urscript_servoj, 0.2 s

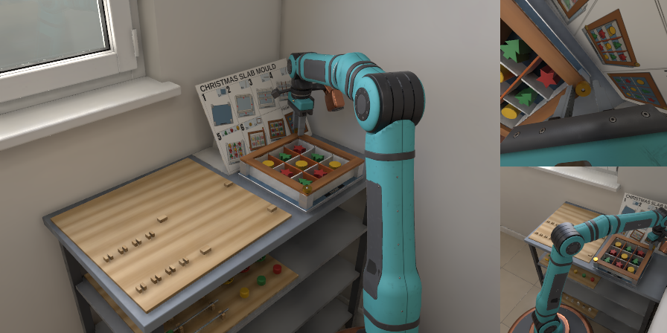R joints 55 14 90 0 76 86, 478 -604 85, 0 1 -100, 63 -78 -1, 34. Camera 114 743 753, 32 -80 -51, -93 -38 1
servoj([0.9674, 0.2481, 1.5754, 0.0037, 1.3226, 1.4941])
rq_move(175)

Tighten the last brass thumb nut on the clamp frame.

servoj([0.9649, 0.2462, 1.5771, -0.0032, 1.3178, 0.9488])
